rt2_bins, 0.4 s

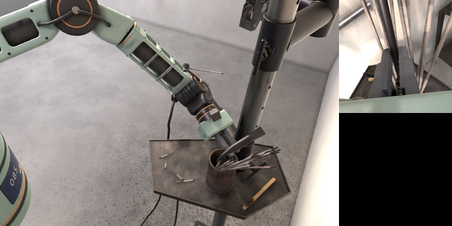R 763 -149 212, 31 -88 -36, -95 -28 -14, 9. Camera 458 -538 818, 20 69 -70, 96 -27 1

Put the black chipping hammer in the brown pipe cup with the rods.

0 128 130 120 128 128 128 255
